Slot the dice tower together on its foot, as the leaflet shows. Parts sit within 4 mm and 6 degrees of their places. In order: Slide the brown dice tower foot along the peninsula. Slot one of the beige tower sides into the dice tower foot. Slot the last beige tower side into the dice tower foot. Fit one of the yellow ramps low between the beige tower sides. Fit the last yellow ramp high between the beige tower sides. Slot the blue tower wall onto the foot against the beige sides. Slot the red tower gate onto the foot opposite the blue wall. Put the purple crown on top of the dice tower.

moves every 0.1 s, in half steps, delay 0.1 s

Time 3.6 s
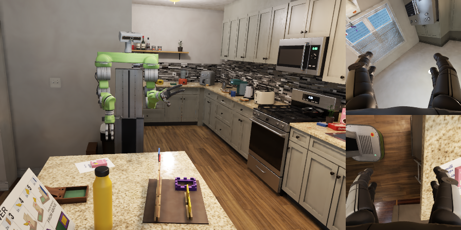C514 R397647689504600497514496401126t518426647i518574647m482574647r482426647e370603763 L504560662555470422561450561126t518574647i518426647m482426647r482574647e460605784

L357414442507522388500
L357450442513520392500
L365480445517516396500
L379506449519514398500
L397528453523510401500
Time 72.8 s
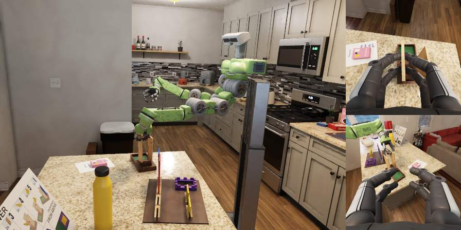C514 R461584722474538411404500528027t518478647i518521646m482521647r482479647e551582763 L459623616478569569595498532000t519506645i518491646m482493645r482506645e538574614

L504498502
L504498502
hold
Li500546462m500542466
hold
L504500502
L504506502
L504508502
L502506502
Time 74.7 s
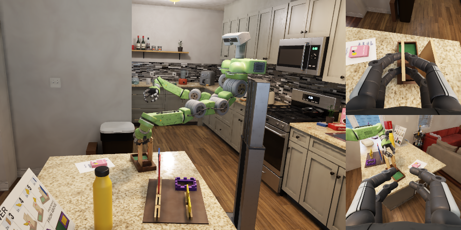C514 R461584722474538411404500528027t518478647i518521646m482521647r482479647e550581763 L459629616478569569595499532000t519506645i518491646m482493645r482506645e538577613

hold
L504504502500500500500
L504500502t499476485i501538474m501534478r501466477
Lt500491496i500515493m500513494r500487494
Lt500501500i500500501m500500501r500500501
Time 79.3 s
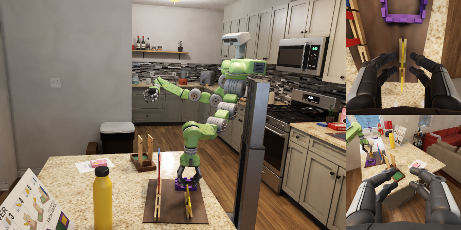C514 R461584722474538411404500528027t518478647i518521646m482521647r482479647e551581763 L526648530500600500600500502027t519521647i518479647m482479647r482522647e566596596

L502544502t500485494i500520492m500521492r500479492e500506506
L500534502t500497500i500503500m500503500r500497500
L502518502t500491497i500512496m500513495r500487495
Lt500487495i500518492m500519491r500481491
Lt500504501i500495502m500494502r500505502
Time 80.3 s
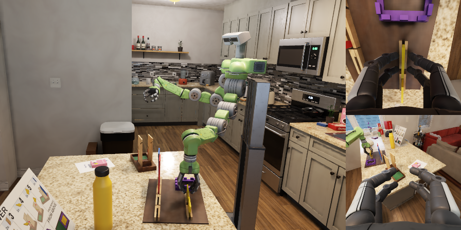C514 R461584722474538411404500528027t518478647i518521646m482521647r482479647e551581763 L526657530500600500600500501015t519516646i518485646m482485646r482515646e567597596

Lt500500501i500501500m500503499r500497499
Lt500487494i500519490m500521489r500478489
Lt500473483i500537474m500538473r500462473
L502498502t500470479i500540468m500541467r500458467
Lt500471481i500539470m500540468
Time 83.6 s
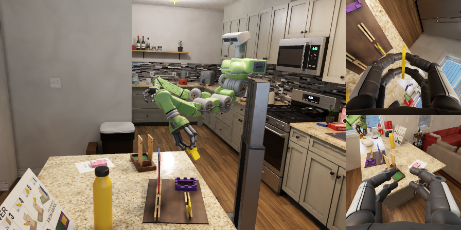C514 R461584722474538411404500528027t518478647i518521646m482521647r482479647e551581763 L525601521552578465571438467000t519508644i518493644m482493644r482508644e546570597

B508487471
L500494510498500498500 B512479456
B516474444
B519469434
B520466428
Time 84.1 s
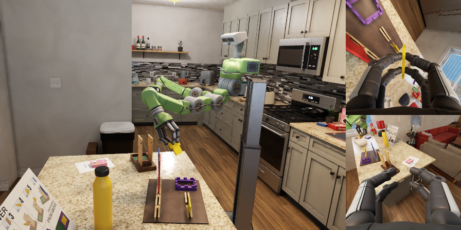C514 R461584748464538415408500539027t518478647i518521646m482521647r482479647e554580780 L501601541548578459566437459000t519508644i518493644m482493644r482508644e530570615

B520464425
B519465426
B518468430
B516472438
B514476449
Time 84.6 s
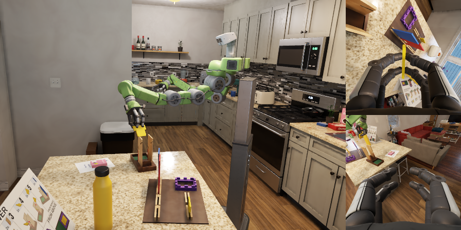C514 R470584810443538427421501562027t518478647i518521646m482521647r482479647e570581814 L455600600536577448553437443000t519508644i518493644m482493644r482508644e503571661

B511482461
B507489476
hold
hold
hold
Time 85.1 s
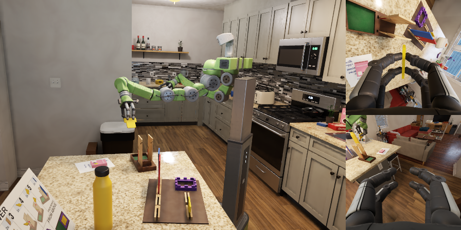C514 R481584837434537434429501571027t518478647i518521646m482521647r482479647e580581828 L440600631529577443546437437000t519508644i518493644m482493644r482508644e495571685

hold
hold
hold
hold
hold
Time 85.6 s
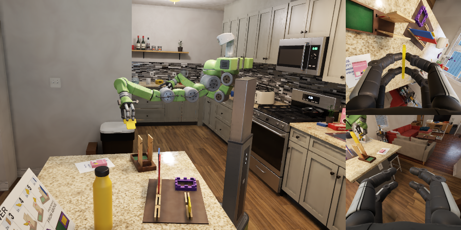C514 R480584834435538434429500571027t518478647i518521646m482521647r482479647e579581828 L440601628529578444546437437000t519508644i518493644m482493644r482508644e495570685

hold
hold
L512512516496504496500
L521526543492508492500
L532542569486512488500
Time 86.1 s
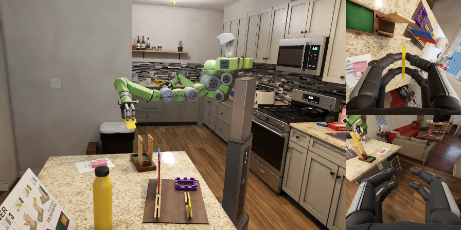C514 R480584835435538435429500571027t518478647i518521646m482521647r482479647e579581828 L441601629529577443545436437000t519508644i518493644m482493644r482508644e495572686

L540552579482514486500
L548570573480514484500
L553580553478514481500
L551582523480512484500
L542572497486510488500
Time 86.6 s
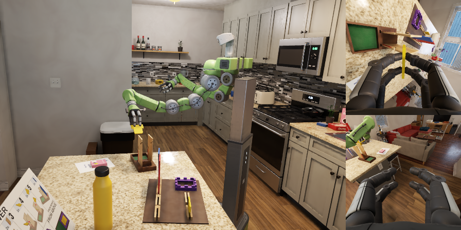C514 R480584836435538434429500571027t518478647i518521646m482521647r482479647e579581828 L451617646530563428528422444000t519508644i518493644m482493644r482508644e506596699

L528552483
L519536478
L508516486
hold
hold
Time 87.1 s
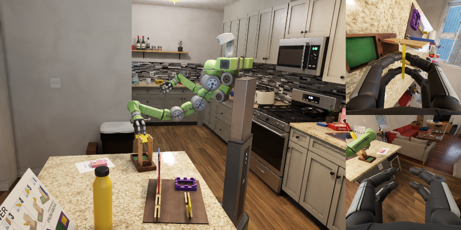C514 R480584835435538434429500571027t518478647i518521646m482521647r482479647e579581828 L457629643530557424521418447000t519508644i518493644m482493644r482508644e514606700

hold
L504498500
hold
R504498500
hold
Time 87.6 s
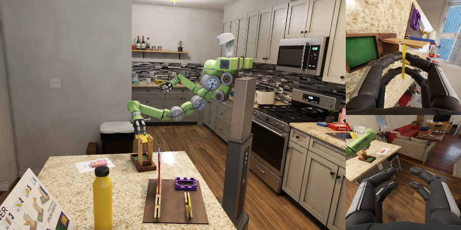C514 R480584835435538434429500571027t518478647i518521646m482521647r482479647e579581828 L457629643530557424521418447000t519508644i518493644m482493644r482508644e514606700

hold
hold
hold
L502498502
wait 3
L504502498498500500500
L506504494
L508510488
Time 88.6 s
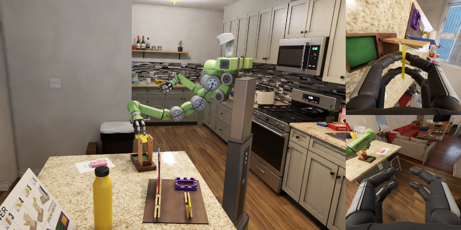C514 R480584835435538434429500571027t518478647i518521646m482521647r482479647e579581828 L457630643530557423521418448000t519508644i518493644m482493644r482508644e514606700

L510512484
L510516484500502502500
L508514484
L508514486
L508516488
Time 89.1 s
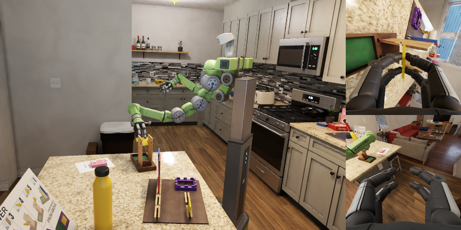C514 R480584835435538434429500571027t518478647i518521646m482521647r482479647e579581828 L458634639529556423521417448000t519508644i518493644m482493644r482508644e516608699

L508518488
L506516490
L506510496
hold
hold
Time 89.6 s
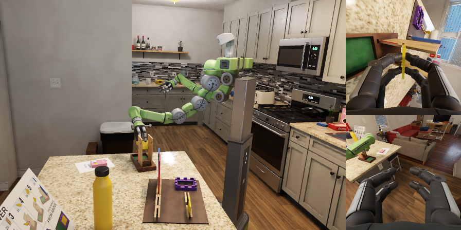C514 R480584835435538434429500571027t518478647i518521646m482521647r482479647e579581828 L459638636530556423521417448000t519508644i518493644m482493644r482508644e517609698

L502496500
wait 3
L504498500
L504500498500498500500
L506500496
L506500496
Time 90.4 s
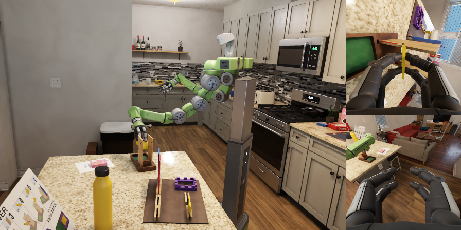C514 R480584835435538434429500571027t518478647i518521646m482521647r482479647e579581828 L459638636530556423521417448000t519508644i518493644m482493644r482508644e517609698

L504500496
L504500496
L506502494
L506502494
L506502494
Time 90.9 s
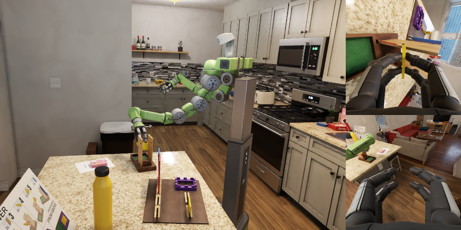C514 R480584835435538434429500571027t518478647i518521646m482521647r482479647e579581828 L460639635530556423522417448000t519508644i518493644m482493644r482508644e517610697

L506502496
L506504496
L504502496
L504502496
L506504496
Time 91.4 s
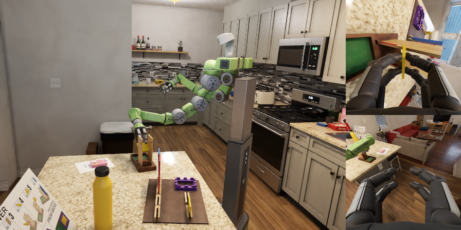C514 R480584835435538434429500571027t518478647i518521646m482521647r482479647e579581828 L460640634530556423522417448000t519508644i518493644m482493644r482508644e517610697

hold
hold
hold
L504502494
L506506492
L508508490
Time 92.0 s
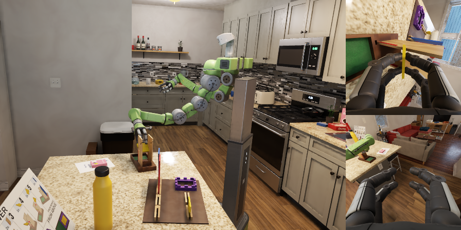C514 R480584835435538434429500571027t518478647i518521646m482521647r482479647e579581828 L461641633530556423522417448000t519508644i518493644m482493644r482508644e518610696

L508508490
L508508488
L508508488
L508508488
L508508490
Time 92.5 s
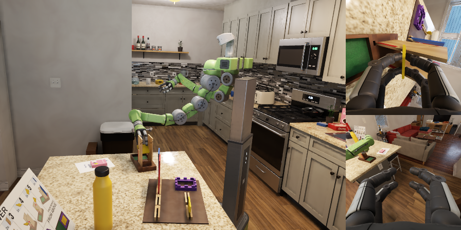C514 R480584835435538434429500571027t518478647i518521646m482521647r482479647e579581828 L461642631530556423522417448000t519508644i518493644m482493644r482508644e518611696

L508508490
L508508490
hold
hold
hold
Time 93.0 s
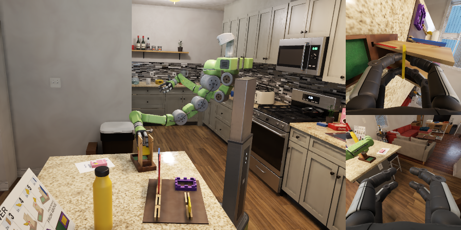C514 R480584835435538434429500571027t518478647i518521646m482521647r482479647e579581828 L462644629530556423522417448000t519508644i518493644m482493644r482508644e519611695

L504500498
Lt500479488i500531480m500532479r500467478
L504498500t500492497i500512495m500512495r500487495
Lt500501500i500500501m500500501r500500501
Lt500501500i500499500m500499500r500501500
L504500498t500501499i500499499m500499499r500501499
Lt500501499i500499499m500499499r500501499
hold
Li500499500
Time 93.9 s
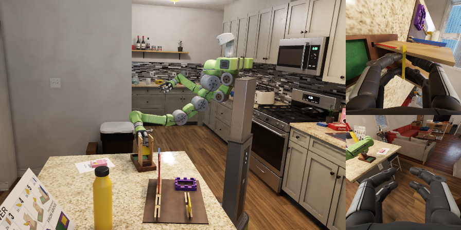C514 R480584835435538434429500571027t518478647i518521646m482521647r482479647e579581828 L463644629530556423522417448005t519511644i518491644m482490644r482511645e519611695

R506498502 L502496502
R518490512500504500500 L498488514
R533482525500508500500 L491478528
R551470539500514500500 L489472536
R563464550500518500500 L489468540i500499500m500498500r500501500
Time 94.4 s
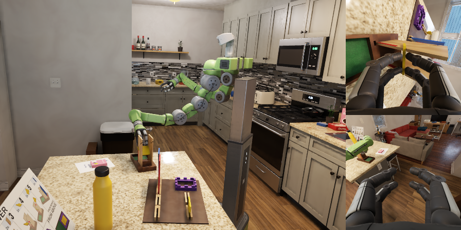C514 R484582838432538437432500574027t518478647i518521646m482521647r482479647e581581828 L461642632530556423521417448006t519512644i518490644m482490644r482511645e518611696

R571458556500518500500 L489466550t500502501i500496501m500496501r500503501
R573458558500518500500 L490468560504496502500t500506502i500493502m500492502r500507502
R573458558500520500500 L500484578514492508500t500509502i500490502m500491502r500509502
R571458558500520500500 L514500590522488515500m500492501
R569460554500518500500 L524512597528486519500
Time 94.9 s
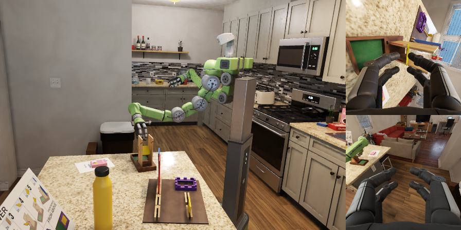C514 R502571853422538451447500585027t518478647i518521646m482521647r482479647e593580829 L459636649530562428527422444020t519518646i518483646m482482646r482518646e516608701

R565462550498518502500e526502515 L526514599529484521500e512496512
R551470539500514500500 L526514599531484521500
R535480527500510500500 L526516599532484519500r500501500
R520488514 L528516599532484519500
L526516597532484519500
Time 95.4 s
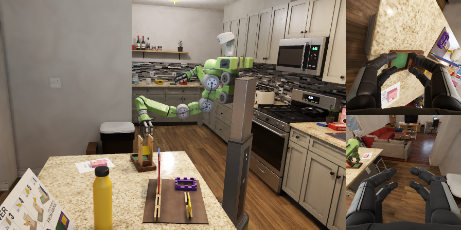C514 R514564864416537461458500591027t518478647i518521646m482521647r482479647e600580831 L465640675525583450547444431026t519521646i518479646m482479646r482521647e524603707

L526518597534482519500
L526518597534482519500
L526518595532484519500
L526516591530486519500
L520512575524488515500
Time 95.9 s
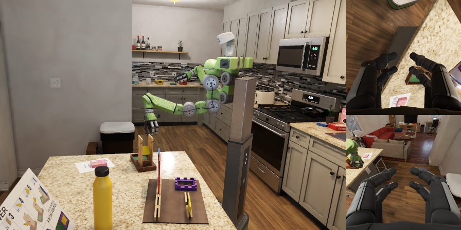C514 R514563865416538461458500591027t518478647i518521646m482521647r482479647e600579832 L470645701514596476563473428026t519521646i518479646m482479646r482521647e536599710

L515510552518490510500
L507506526
L504502508
L502500500502500500500
hold
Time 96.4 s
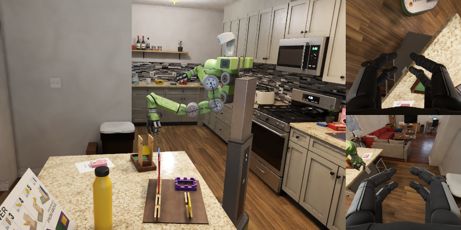C514 R514563865416537461458500591027t518478647i518521646m482521647r482479647e600579832 L472647711509599487569484429026t519521646i518479646m482479646r482521647e542600711

hold
L502498498
hold
L500500498
L500500496
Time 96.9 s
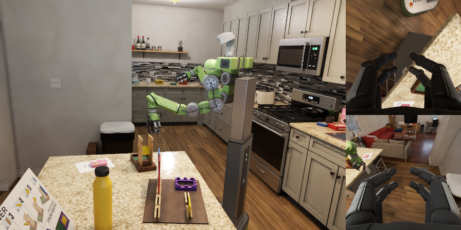C514 R514563865416537461458500591027t518478647i518521646m482521647r482479647e600579832 L473647711508599487569485429026t519521646i518479646m482479646r482521647e543600710

hold
R504498498
L502500498
hold
B499501503
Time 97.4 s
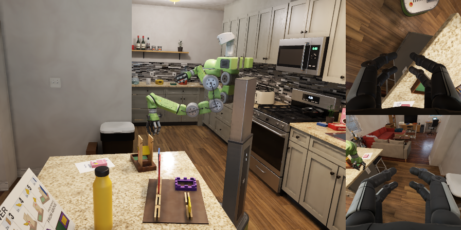C514 R515563865416537461458500591027t518478647i518521646m482521647r482479647e600579832 L472647710509599487569485429026t519521646i518479646m482479646r482521647e542600710

B496506513
B491512528
B486518543
B482523555
B478528565
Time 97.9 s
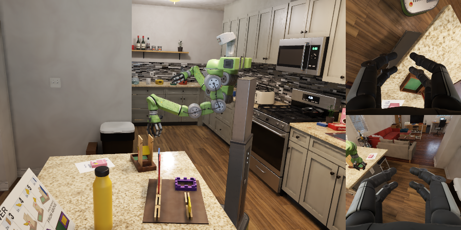C514 R504564850420537453450501586027t518478647i518521646m482521647r482479647e594579825 L476647692510599487575484436026t519521646i518479646m482479646r482521647e545600700

R502496490 B475530571
B474531575
B474531575
B476530573
B478527566
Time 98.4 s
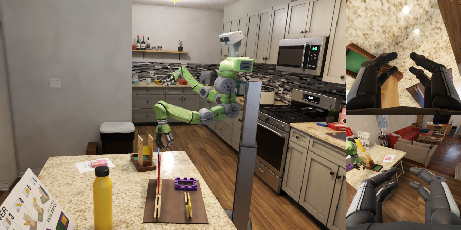C514 R483563795435538434429500570027t518478647i518521646m482521647r482479647e577579798 L497647636512599491589485457026t519521646i518479646m482479646r482521647e561600664

B481523557
B485519545
B490514532
B495507517
B498504506
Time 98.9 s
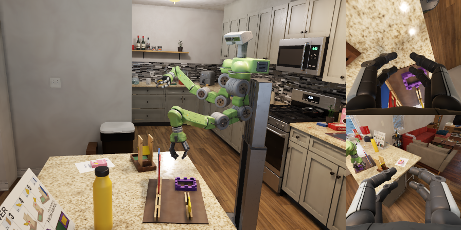C514 R478563759447538424418500557027t518478647i518521646m482521647r482479647e568579775 L519647604514599494595485473026t519521646i518479646m482479646r482521647e578600641

B500509503
B500518506
B499528510
B498537514
B498545517
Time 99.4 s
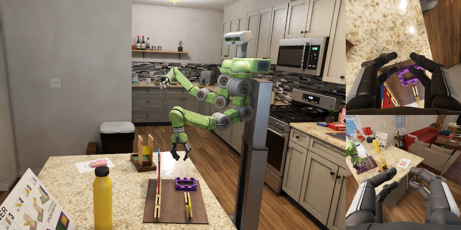C514 R476564750449537422417501555027t518478647i518521646m482521647r482479647e567579767 L520646596514599493596484475026t519521646i518479646m482479646r482521647e580600633

B498552519
B498557520
B497560521
B497562523
B497563524
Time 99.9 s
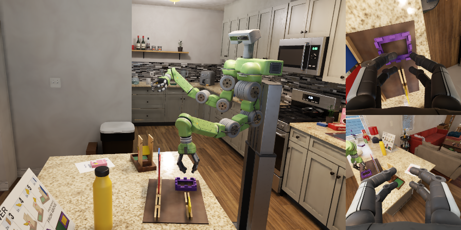C514 R474563708455538419413500549027t518478647i518521646m482521647r482479647e563579735 L529647558514599494597485482026t519521646i518479646m482479646r482521647e586600602

B497564524
B497563523
B497560522
B498554520
B498549518
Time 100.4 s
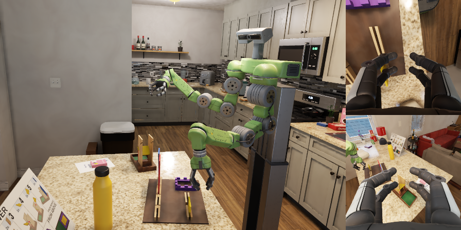C514 R475563662462538416409500542027t518478647i518521646m482521647r482479647e562579697 L543647517515599496598485490026t519521646i518479646m482479646r482521647e595600567

B498541515
B498534512
B499525509
B500516506
hold
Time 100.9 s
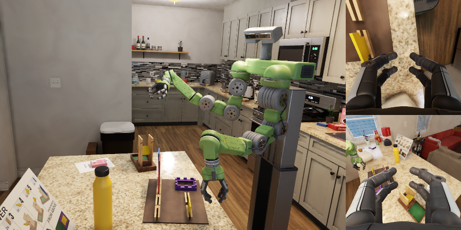C514 R478563637465538414407500537027t518478647i518521646m482521647r482479647e562579673 L552647495515599497599485495026t519521646i518479646m482479646r482521647e603600545

hold
hold
hold
hold
hold
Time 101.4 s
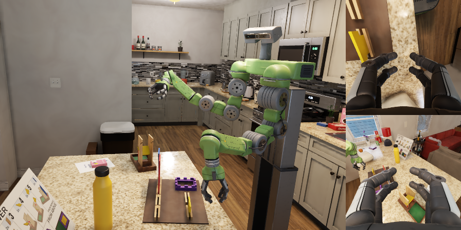C514 R477563637466537414407501537027t518478647i518521646m482521647r482479647e562579671 L552647496515599496599485495026t519521646i518479646m482479646r482521647e603600543

hold
hold
hold
hold
L484494510500500502500
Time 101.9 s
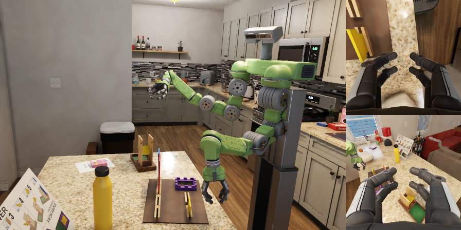C514 R477563636466538414407500537027t518478647i518521646m482521647r482479647e562579671 L552647495515599497599485495026t519521646i518479646m482479646r482521647e603600543

Re498502500 L464492513502498506500e482482496
L440492518502496510500
L423496524504494514500
L417504526504494514500
L421508526502494514500
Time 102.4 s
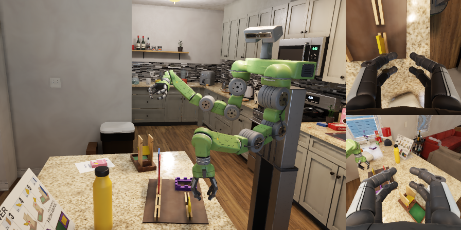C514 R477563636466537414407500537027t518478647i518521646m482521647r482479647e562579671 L538646499508600499600492498026t519521646i518479646m482479646r482521647e598597542

L439510520502496514500
L460510515502496510500
L480506507
hold
hold
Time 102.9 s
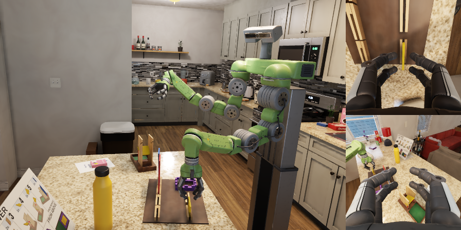C514 R477563636466537414407500537027t518478647i518521646m482521647r482479647e562579671 L526649503501600500600499502026t519521646i518479646m482479646r482521647e592597541

L504498500500500502500
hold
hold
hold
L504520498t500496501i500504501m500504501r500495500
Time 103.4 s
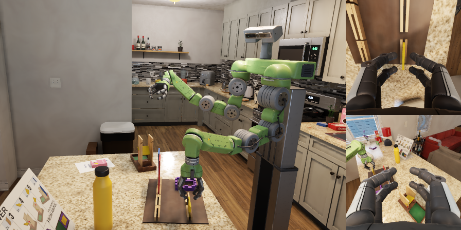C514 R477563636466537414407500537027t518478647i518521646m482521647r482479647e562579671 L526649503500600500600500502026t519521646i518479646m482479646r482521647e592598541

L506538496500500502500
L506544496t500496500i500504500m500504500
L502532498t500494498i500509497m500509497r500490497
L502518500t500499500i500501500m500502500r500499500
Lr500501500
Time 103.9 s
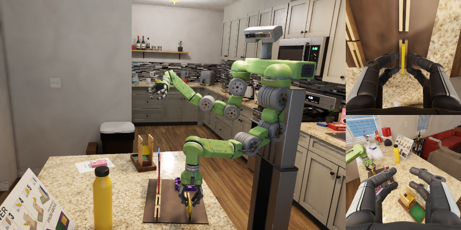C514 R477563636466538414407500537027t518478647i518521646m482521647r482479647e562579671 L526657503500600500600500502012t519514646i518487645m482486645r482513645e593602541

Li500497501m500497501
hold
Lt500495500i500505500m500505500r500496500
Lt500494500i500505500m500505500
Li500505500
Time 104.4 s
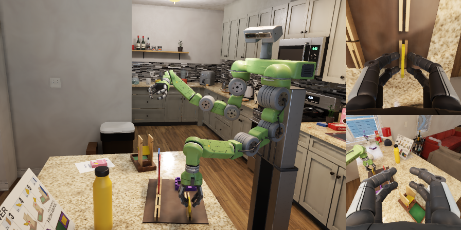C514 R477563636466537414407500537027t518478647i518521646m482521647r482479647e562579671 L526657503500600500600500502012t519514647i518486647m482485647r482515646e593602541

Lt500494500i500505500m500505500r500495500
Lt500494500i500505500m500505500r500496500
Lt500497500i500505500m500505500r500496500
Lt500500499i500500499m500500499r500495500
Lt500491496i500511495m500510495r500491496
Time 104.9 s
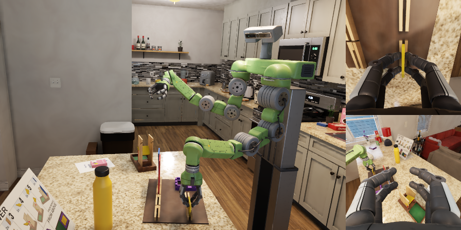C514 R477563636466537414407500537027t518478647i518521646m482521647r482479647e562579671 L526657503499600500600501502003t519509648i518490648m482490648r482510647e593602541

Lt500477488i500529483m500529483r500473484
L502500500t500467478i500543468m500544468r500460469
Lt500465475i500547461m500547462r500457464
Li500547462m500546463
Lr500458466
hold
Lm500545464
R502502498502498504500t500495500i500505500m500506500r500494500 L502486500
R498510496506492508500t500489500i500511500m500511500r500489500 L502466500
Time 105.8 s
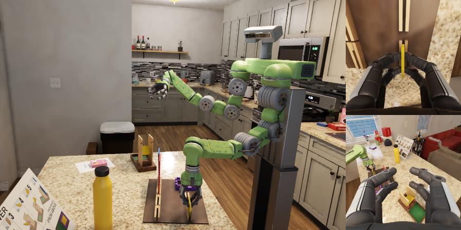C514 R477563636466537414407500537027t518478647i518521646m482521647r482479647e562579671 L526657503500600500600500501000t519506646i518491646m482492646r482507645e593602541

R494518492510484514500r500489500 L502446504500502502500
R490524490513478520500m500507500 L502436512502504504500
R488530490517476524500 L501428528506510508500
R488530490517476524500 L497418552510520514500
R488530488517476524500 L496416568514526518500
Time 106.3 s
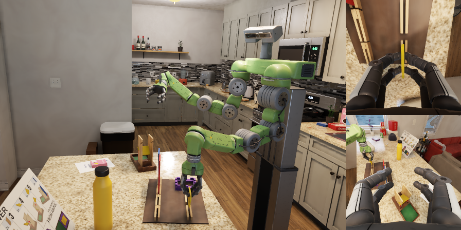C514 R475569634473542413404484522048t518467647i518532646m482532647r482468647e558579671 L526644505496600501600504498000t519506646i518491646m482492646r482507645e594597542

R488528488517474526500 L496414574515530520500e516480516
R488528488519474526500 L494414576515530520500e510488510
R488528488517476524500e482496496 L492418574515530520500e502494508
R488528488517476524500e478490491 L488422574515530520500e500488506
R488528488517474524500e474496491 L482432576515530520500
